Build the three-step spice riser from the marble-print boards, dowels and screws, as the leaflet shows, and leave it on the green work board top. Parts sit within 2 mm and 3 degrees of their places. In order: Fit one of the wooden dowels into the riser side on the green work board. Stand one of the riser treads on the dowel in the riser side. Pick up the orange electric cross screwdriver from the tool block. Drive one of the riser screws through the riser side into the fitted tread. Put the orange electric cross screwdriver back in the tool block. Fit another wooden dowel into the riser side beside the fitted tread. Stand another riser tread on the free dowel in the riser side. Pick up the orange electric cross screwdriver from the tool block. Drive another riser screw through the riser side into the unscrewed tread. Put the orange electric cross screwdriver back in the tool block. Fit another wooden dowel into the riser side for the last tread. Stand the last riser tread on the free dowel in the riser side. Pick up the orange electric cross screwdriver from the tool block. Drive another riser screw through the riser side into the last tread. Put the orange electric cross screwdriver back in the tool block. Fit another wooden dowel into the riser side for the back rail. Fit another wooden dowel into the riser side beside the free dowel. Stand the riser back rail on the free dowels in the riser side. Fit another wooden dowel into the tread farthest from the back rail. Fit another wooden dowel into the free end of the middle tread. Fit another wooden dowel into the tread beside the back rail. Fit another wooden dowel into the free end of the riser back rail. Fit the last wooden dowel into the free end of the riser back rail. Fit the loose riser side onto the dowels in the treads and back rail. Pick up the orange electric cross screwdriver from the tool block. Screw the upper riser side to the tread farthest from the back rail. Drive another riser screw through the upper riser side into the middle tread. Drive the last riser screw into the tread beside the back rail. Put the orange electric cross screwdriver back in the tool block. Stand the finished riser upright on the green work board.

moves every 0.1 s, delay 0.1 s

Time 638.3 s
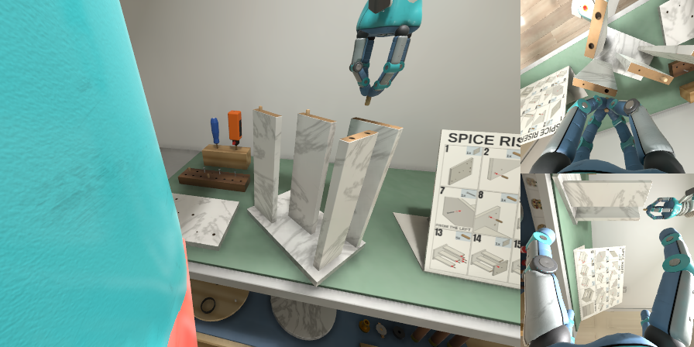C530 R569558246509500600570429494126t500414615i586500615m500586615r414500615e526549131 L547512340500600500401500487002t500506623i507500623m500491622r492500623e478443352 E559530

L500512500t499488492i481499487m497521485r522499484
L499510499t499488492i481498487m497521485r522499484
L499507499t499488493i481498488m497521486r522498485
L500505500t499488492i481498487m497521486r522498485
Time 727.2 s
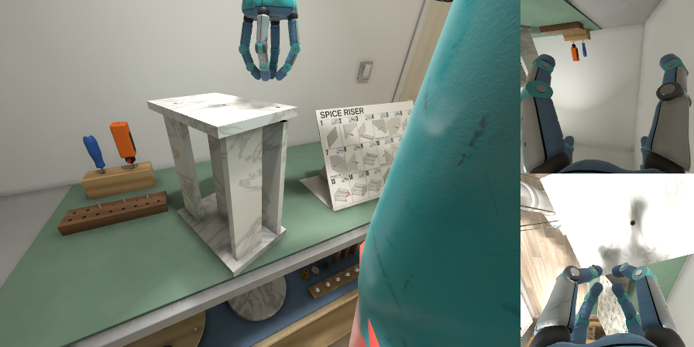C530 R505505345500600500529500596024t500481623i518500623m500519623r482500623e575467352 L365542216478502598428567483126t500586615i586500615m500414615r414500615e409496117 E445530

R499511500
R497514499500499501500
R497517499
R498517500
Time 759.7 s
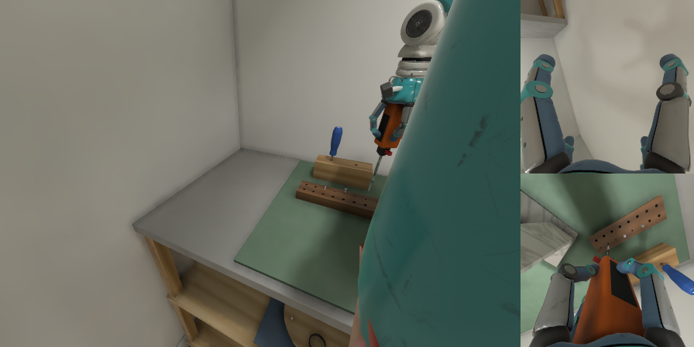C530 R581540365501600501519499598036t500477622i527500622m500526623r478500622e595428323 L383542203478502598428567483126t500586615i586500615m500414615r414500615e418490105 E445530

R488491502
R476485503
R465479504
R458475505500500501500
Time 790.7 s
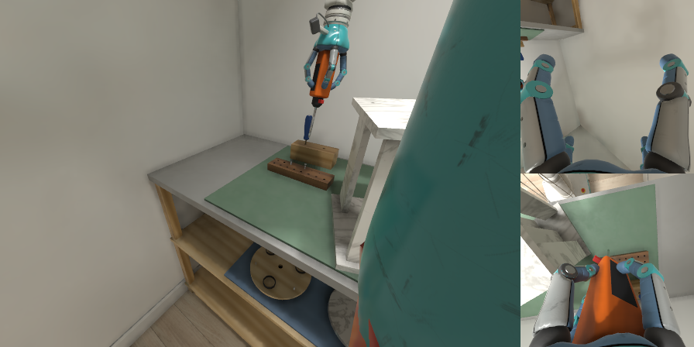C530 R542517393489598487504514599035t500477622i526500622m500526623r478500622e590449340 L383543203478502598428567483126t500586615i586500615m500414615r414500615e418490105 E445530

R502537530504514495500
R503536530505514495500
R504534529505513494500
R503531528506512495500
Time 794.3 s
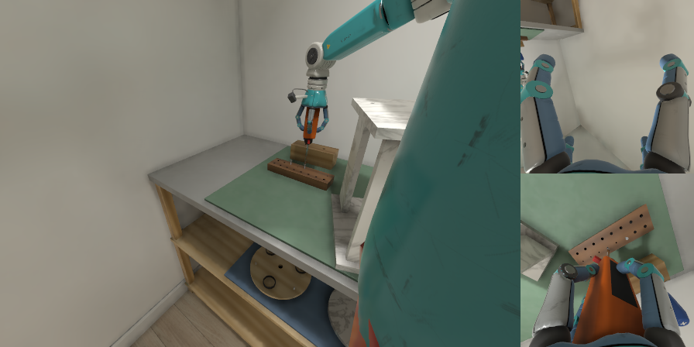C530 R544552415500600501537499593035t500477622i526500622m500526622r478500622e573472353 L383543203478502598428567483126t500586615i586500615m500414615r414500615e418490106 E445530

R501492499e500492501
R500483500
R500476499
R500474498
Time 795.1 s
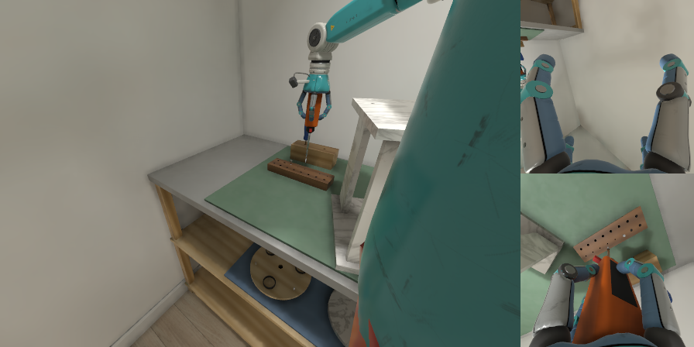C530 R545541414500600500537499593035t500477622i526500622m500526623r478500622e575466352 L383543203478502598428567483126t500586615i586500615m500414615r414500615e418490105 E445530

hold
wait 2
B499500499
B494500489
B486500472
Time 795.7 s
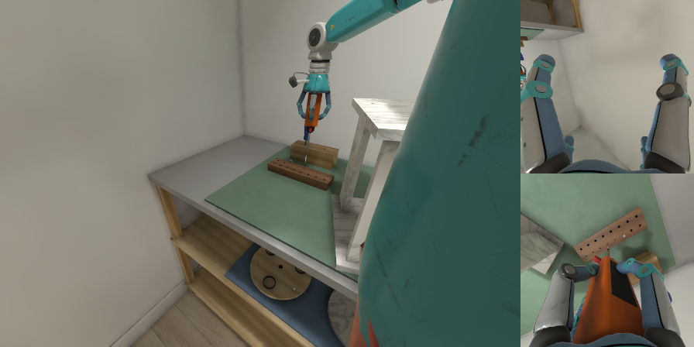C530 R544541414500600500537499593035t500477622i526500622m500526623r478500622e575466352 L383543203478502598428567483126t500586615i586500615m500414615r414500615e418490105 E445530

R505497498 L503498499 B478500455
L504497498 B475499448
R503497498 B477498449
B484497457
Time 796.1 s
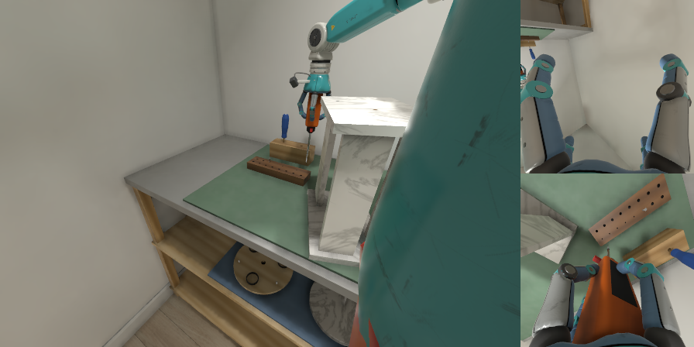C530 R545541414500600501537499593035t500477622i526500622m500526623r478500622e575466352 L383543203478502598428567483126t500586615i586500615m500414615r414500615e417491106 E445530

hold
R496498500
R496497499 L499500498
L501499497
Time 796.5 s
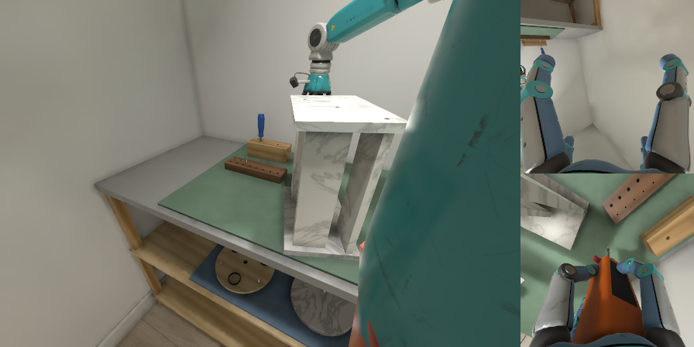C530 R545542414500600500537500593035t500477622i526500622m500526623r478500622e576465351 L383543203478502598428567483126t500586615i586500615m500414615r414500615e418491105 E445530

hold
hold
hold
R497490500501501501500 B500500500
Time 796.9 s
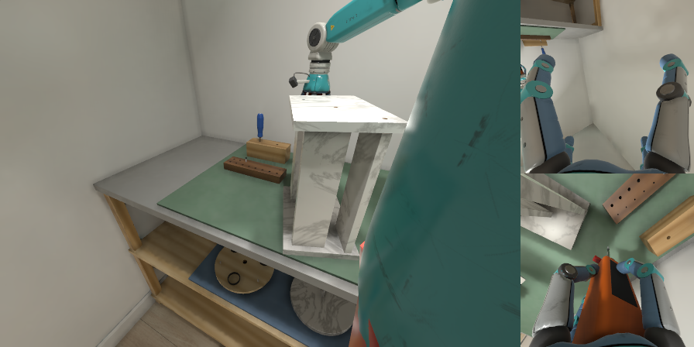C530 R544541414500600501537499593035t500477622i526500622m500526623r478500622e575466352 L383543203478502598428567483126t500586615i586500615m500414615r414500615e418490105 E445530

R495481499501503503500
R492467499502505506500
R487455499503508508500
R483447499504510509500
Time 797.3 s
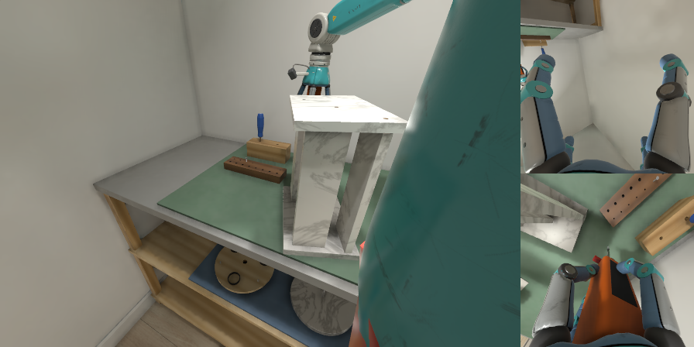C530 R542534414496600502541500591035t500477622i526500622m500526623r478500622e577462350 L383543203478502598428567483126t500586615i586500615m500414615r414500615e418490105 E445530

R482445498503510510500
R482444497503510511500
R483446495502511511500
R482446493500512512500
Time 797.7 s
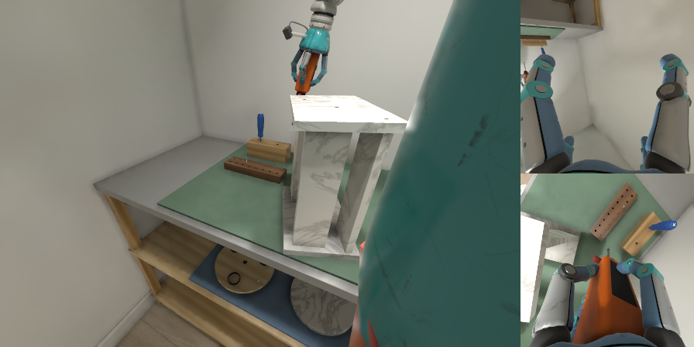C530 R534512414483598509554502584035t500477622i526500622m500526623r478500622e582455347 L383543203478502598428567483126t500586615i586500615m500414615r414500615e418490105 E445530

R481447492499512512500
R480445490498512513500
R481446487497511513500
R482447484496511513500
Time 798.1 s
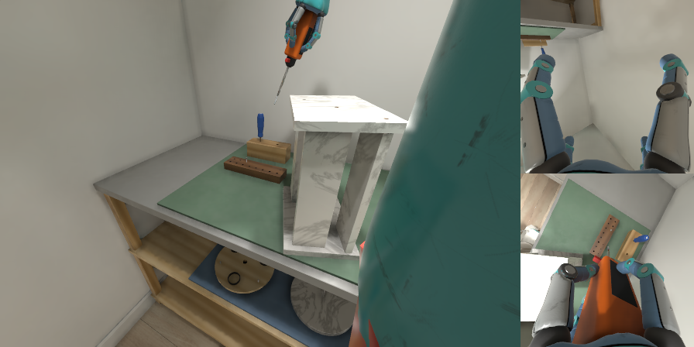C530 R525489411467594513567513573035t500477622i526500622m500526623r478500622e584450345 L383543203478502598428567483126t500586615i586500615m500414615r414500615e418490105 E445530

R481447482495511513500
R481449478493510512500
R482451474492510511500
R485453469490511510500
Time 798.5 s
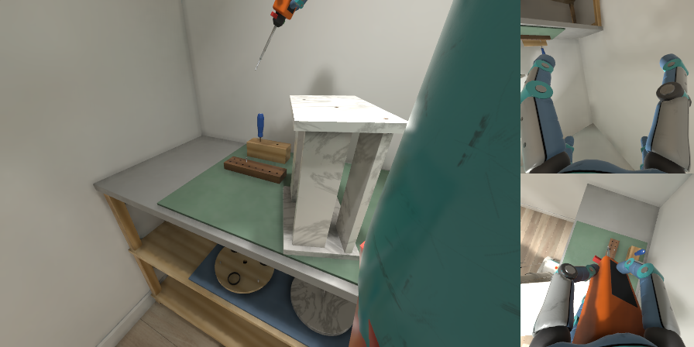C530 R517467404453587513574531559035t500477622i526500622m500526623r478500622e584447344 L383543203478502598428567483126t500586615i586500615m500414615r414500615e418490105 E445530

R489457463488511508500
R496466458487511504500
R502476455486513499500
R510489453486515493500
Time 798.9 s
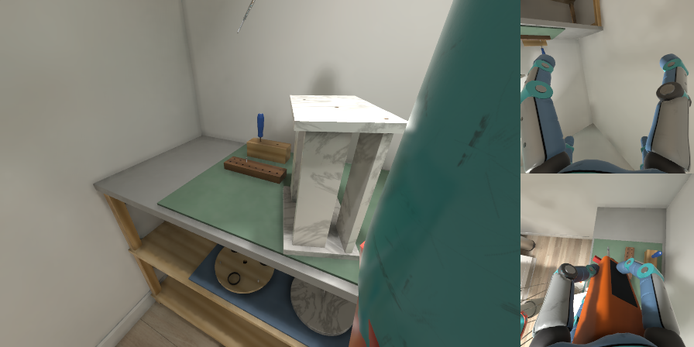C530 R511449388445583508578548540035t500477622i526500622m500526623r478500622e585445342 L383543203478502598428567483126t500586615i586500615m500414615r414500615e418490105 E445530

R517501453488516489500
R523511457490516486500
R527519461491516484500
R530525466492515482500e518500486
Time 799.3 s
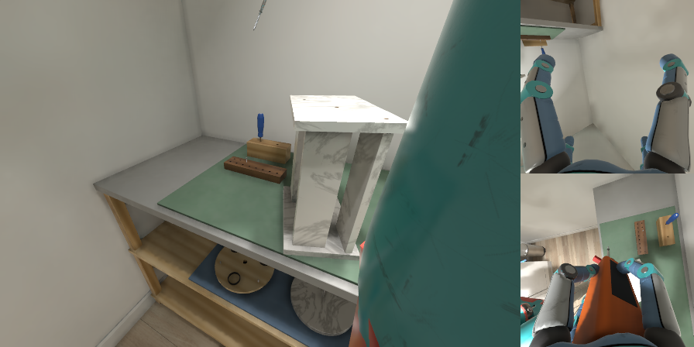C530 R518449369459591505591540512035t500477622i526500622m500526623r478500622e591443337 L383543203478502598428567483126t500586615i586500615m500414615r414500615e418490105 E445530

R532529469494514481500
R531529473495513481500
R529528477496511483500
R522520483497508487500
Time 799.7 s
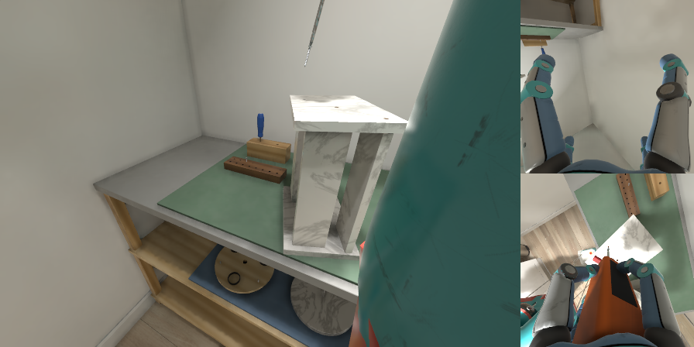C530 R532462355486599502598514488035t500477622i526500622m500526623r478500622e599443330 L383543203478502598428567483126t500586615i586500615m500414615r414500615e418490105 E445530

R514512489498505492500
R506504495499502496500
hold
hold
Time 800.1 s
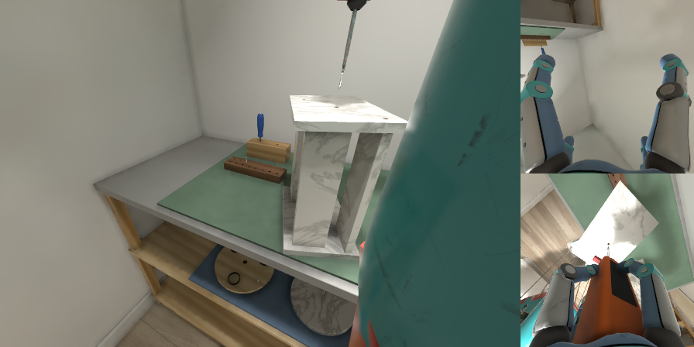C530 R539469350500600500598500480035t500477622i526500622m500526623r478500622e602442326 L383543203478502598428567483126t500586615i586500615m500414615r414500615e418490105 E445530

hold
hold
R501501500
R501504500
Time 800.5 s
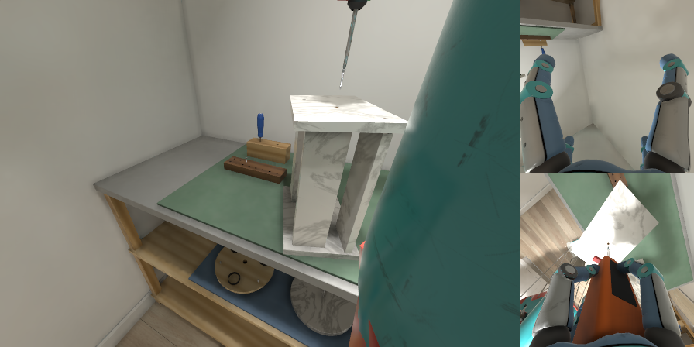C530 R539469350500600500598500480035t500477622i526500622m500526623r478500622e602442327 L383543203478502598428567483126t500586615i586500615m500414615r414500615e418490105 E445530

R501509500
R501512500
R501510500
R501506500
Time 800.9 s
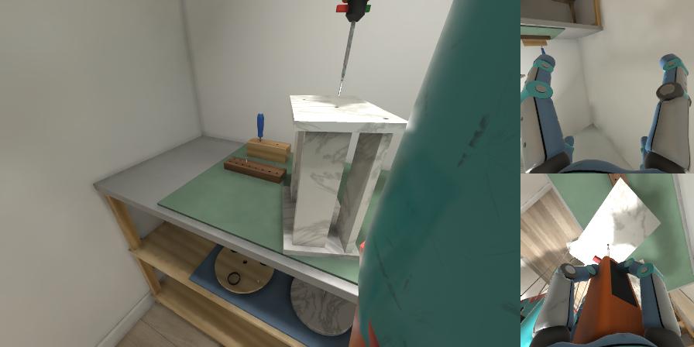C530 R539473350500600500598500480035t500477622i526500622m500526623r478500622e604442325 L383543203478502598428567483126t500586615i586500615m500414615r414500615e418490105 E445530

hold
hold
R500498499500501500500
hold
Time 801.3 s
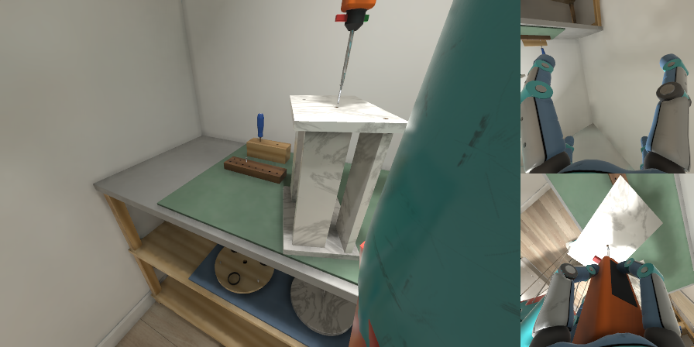C530 R539476350500600500598500480035t500477622i526500622m500526623r478500622e604442324 L383543203478502598428567483126t500586615i586500615m500414615r414500615e418490105 E445530

hold
R500498500
R500499500
R501501500
R501502500
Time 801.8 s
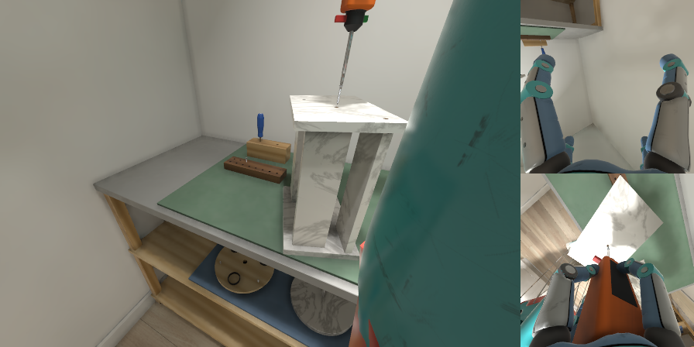C530 R539476350500600500598500479035t500477622i526500622m500526623r478500622e604442324 L383543203478502598428567483126t500586615i586500615m500414615r414500615e418490105 E445530

R501503500
R500503499
R500501499
hold
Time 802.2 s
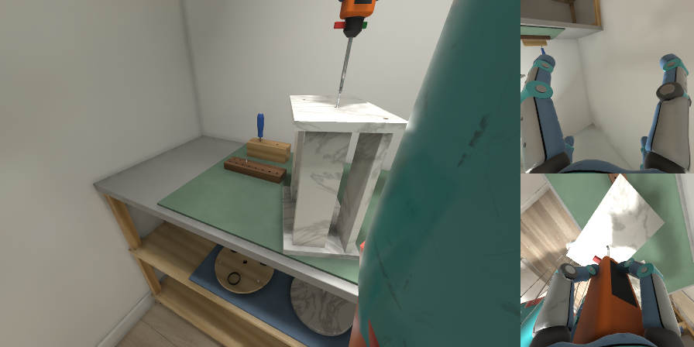C530 R539478350500600500598500479035t500477622i526500622m500526623r478500622e605442324 L383543203478502598428567483126t500586615i586500615m500414615r414500615e418490105 E445530

hold
R500499500
R500504500
R500510499
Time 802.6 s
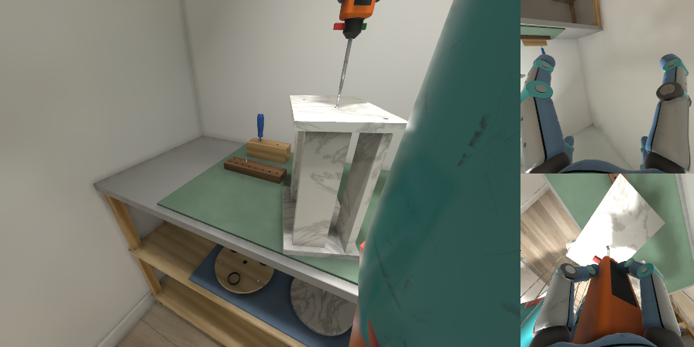C530 R539479350500600500598500479035t500477622i526500622m500526623r478500622e605442323 L383543203478502598428567483126t500586615i586500615m500414615r414500615e418490105 E445530

R501513499
R501513500
R501515500
R501518501
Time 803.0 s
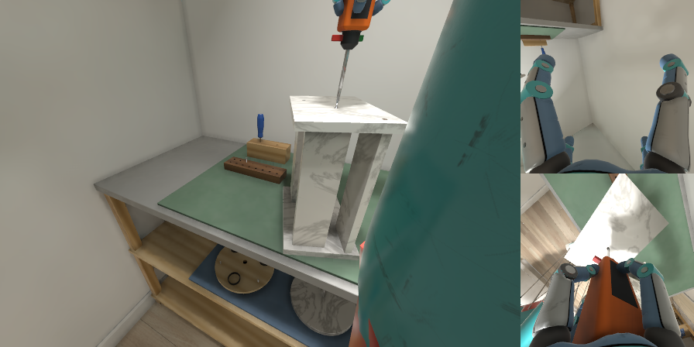C530 R539482351499600501598501479035t500477622i526500622m500526622r478500622e605442323 L383543203478502598428567483126t500586615i586500615m500414615r414500615e418491106 E445530

R501516502
R501515503
R501514503
hold
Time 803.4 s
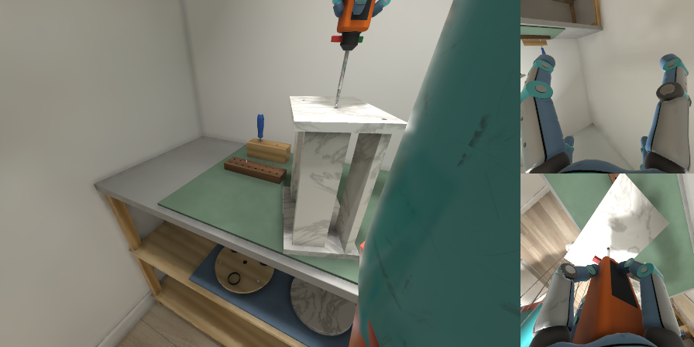C530 R539483350499600501598501480035t500477622i526500622m500526622r478500622e606442323 L383543203478502598428567483126t500586615i586500615m500414615r414500615e418491106 E445530

hold
hold
hold
R501513502
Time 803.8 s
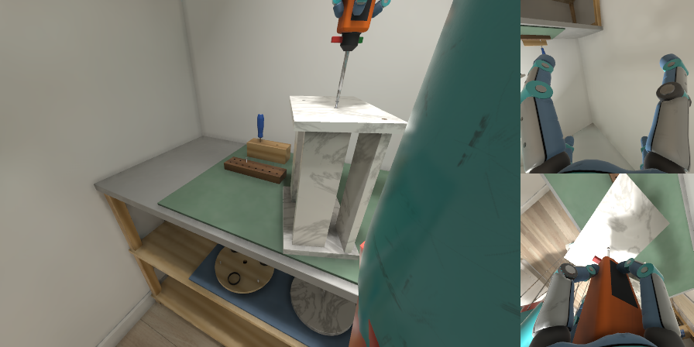C530 R539483350499600500598501480035t500477622i526500622m500526622r478500622e606442323 L383543203478502598428567483126t500586615i586500615m500414615r414500615e418491106 E445530

R501513502
hold
hold
hold
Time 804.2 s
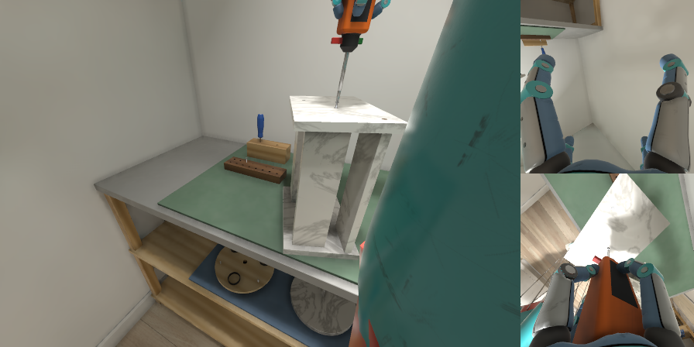C530 R539483350499600500598501480035t500477622i526500622m500526622r478500622e606442323 L383543203478502598428567483126t500586615i586500615m500414615r414500615e418491106 E445530

hold
R501512502
R501513502
hold
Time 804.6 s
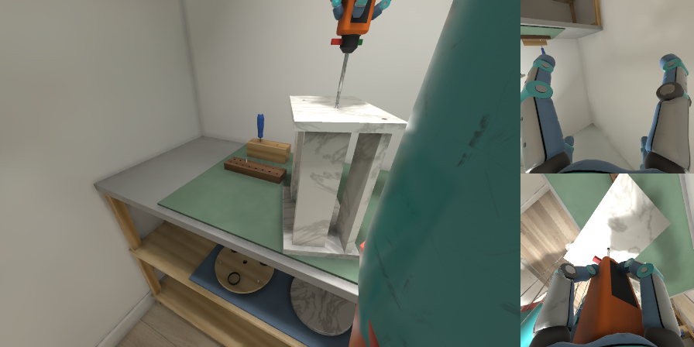C530 R539484350499600500598501480035t500477622i526500622m500526622r478500622e606442323 L383543203478502598428567483126t500586615i586500615m500414615r414500615e418491106 E445530

R501513502
R501513502
R501513502
R501514502
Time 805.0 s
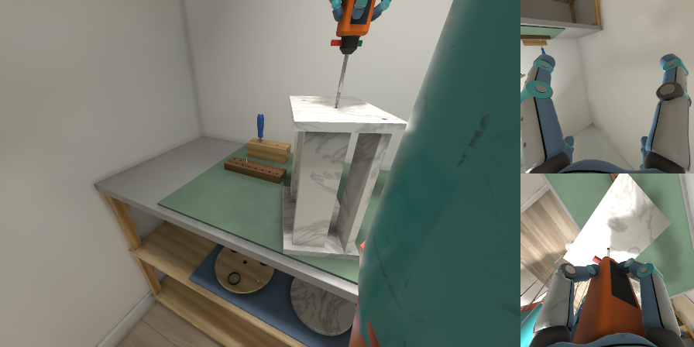C530 R539484350499600500598501480035t500477622i526500622m500526622r478500622e606442322 L383543203478502598428567483126t500586615i586500615m500414615r414500615e418490106 E445530

hold
hold
hold
R501514502
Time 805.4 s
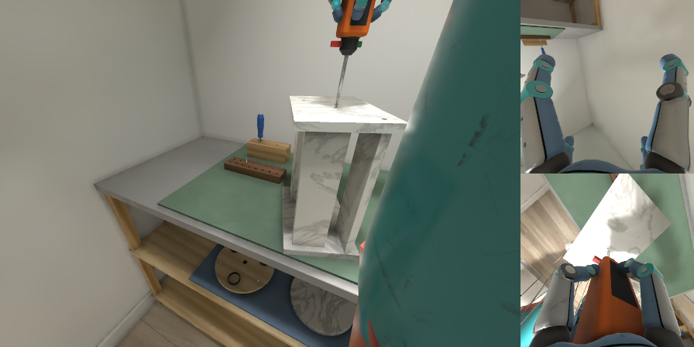C530 R539484350499600500598501480035t500477622i526500622m500526622r478500622e606442322 L383543203478502598428567483126t500586615i586500615m500414615r414500615e418490106 E445530

hold
hold
hold
R501513502
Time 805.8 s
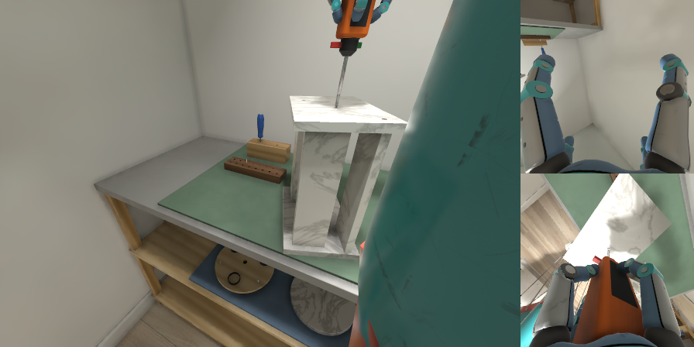C530 R539485350499600500598501480035t500477622i526500622m500526622r478500622e606442322 L383543203478502598428567483126t500586615i586500615m500414615r414500615e418490106 E445530

R501513502
hold
hold
hold
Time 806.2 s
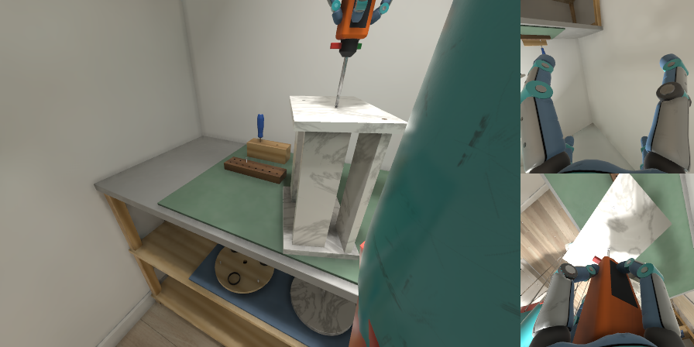C530 R539485350499600500598501481035t500477622i526500622m500526622r478500622e606442322 L383543203478502598428567483126t500586615i586500615m500414615r414500615e418490106 E445530

R501512502
R501513502
R501513502
R501513502
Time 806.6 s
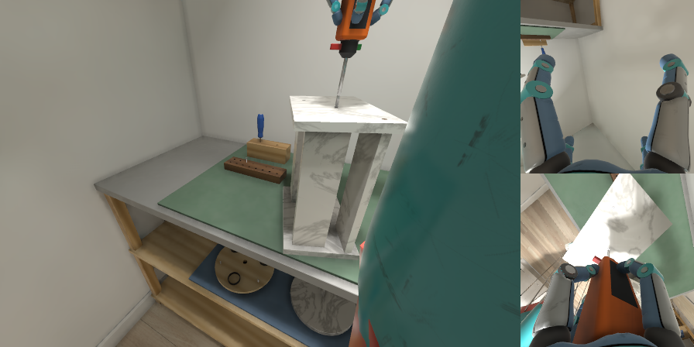C530 R539485350499600500598501481035t500477622i526500622m500526622r478500622e606442322 L383543203478502598428567483126t500586615i586500615m500414615r414500615e418491106 E445530

R501513502
R501513502
hold
hold
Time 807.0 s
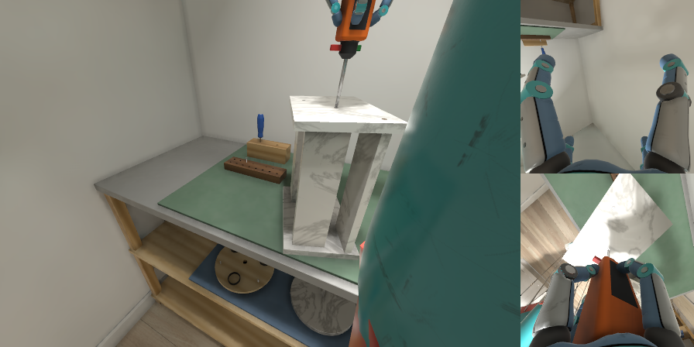C530 R539486350499600500598501481036t500477622i526500622m500526622r478500622e606442322 L383543203478502598428567483126t500586615i586500615m500414615r414500615e418490106 E445530

hold
R501512502
R501513502
hold
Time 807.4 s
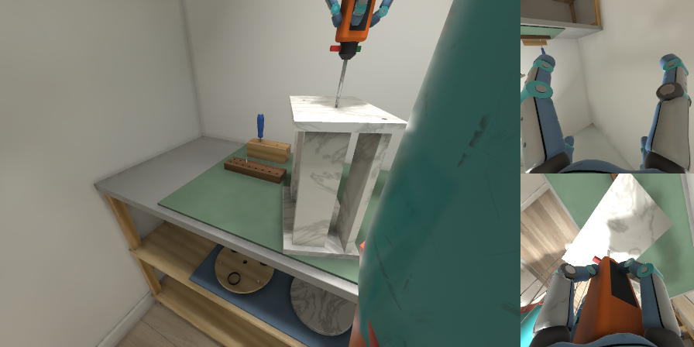C530 R539486350499600500598501481036t500477622i526500622m500526622r478500622e606442322 L383543203478502598428567483126t500586615i586500615m500414615r414500615e418490106 E445530

R501513502
hold
R501514502
hold
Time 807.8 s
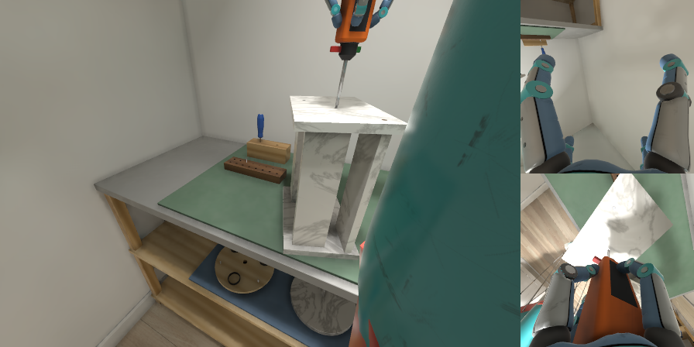C530 R539486350500600500598500482036t500477622i526500622m500526622r477500622e606442322 L383543203478502598428567483126t500586615i586500615m500414615r414500615e418490106 E445530

hold
R501504503
R501497502
R501496502
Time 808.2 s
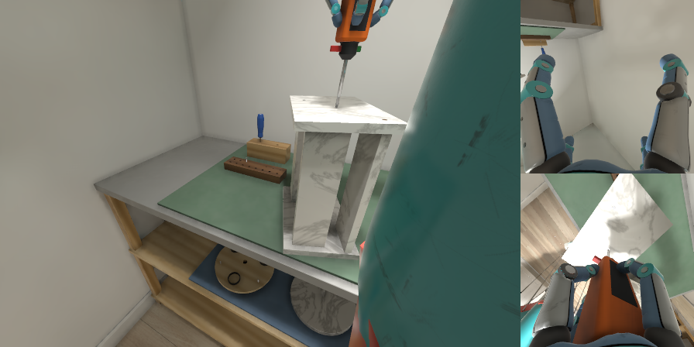C530 R539486350500600500598500482035t500477622i526500622m500526622r478500622e606441322 L383543203478502598428567483126t500586615i586500615m500414615r414500615e418490105 E445530

R501496500
hold
hold
hold
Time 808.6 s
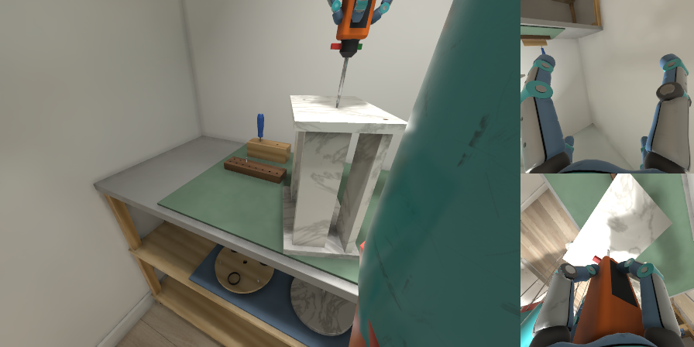C530 R539485350500600499598500480035t500477622i526500622m500526623r478500622e606441322 L383543203478502598428567483126t500586615i586500615m500414615r414500615e418490105 E445530

hold
R500490499501499500500
R500484498502498500500
R500482498
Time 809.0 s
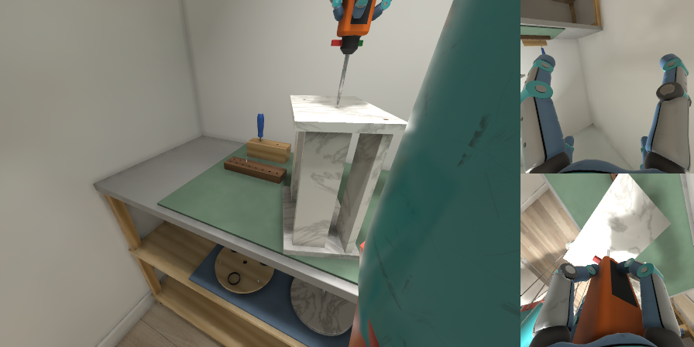C530 R539483350500600500598500480035t500477622i526500622m500526623r478500622e606441322 L383543203478502598428567483126t500586615i586500615m500414615r414500615e418490105 E445530

R500485498501499500500
R500491498
R501496499
hold
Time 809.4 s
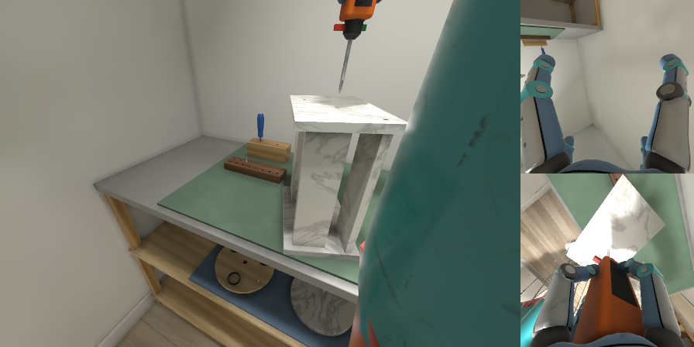C530 R539479350500600501598501482035t500477622i526500622m500526623r478500622e605441322 L383543203478502598428567483126t500586615i586500615m500414615r414500615e418490105 E445530

hold
hold
hold
hold
